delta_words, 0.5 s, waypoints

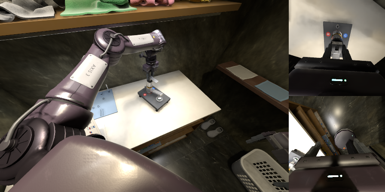R 407 393 42, 0 100 0, 3 0 -100, 110. L 42 469 576, 0 100 0, 74 0 67, 32. Base. Camera 687, 0 77 64, 100 0 0

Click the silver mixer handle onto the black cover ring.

R near 1 tipaway 0 L left 1 down 11 near 1 tipaway 0 close 32 B500500500
